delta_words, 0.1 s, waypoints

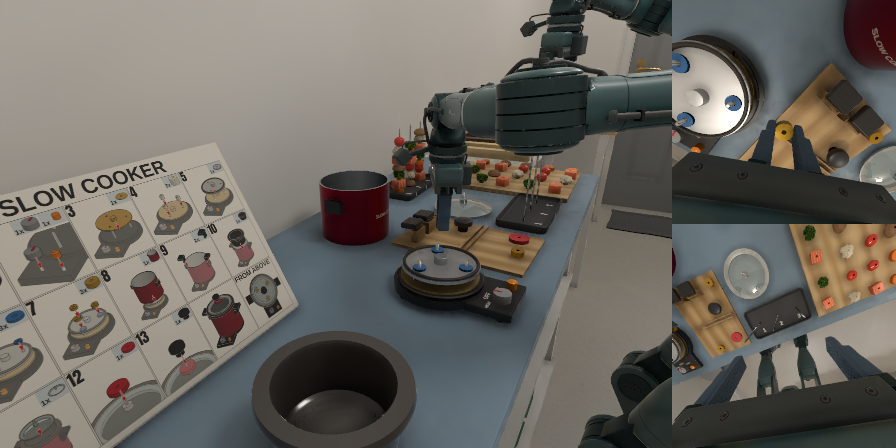R 475 112 967, 0 100 0, 70 0 71, 110. L 193 320 759, 0 100 -1, 13 1 99, 23. Base. Camera 399, -2 38 92, 100 4 0

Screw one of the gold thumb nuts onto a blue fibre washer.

R down 1 L left 27 up 20 near 57 ccw 2 close 23 B499500500
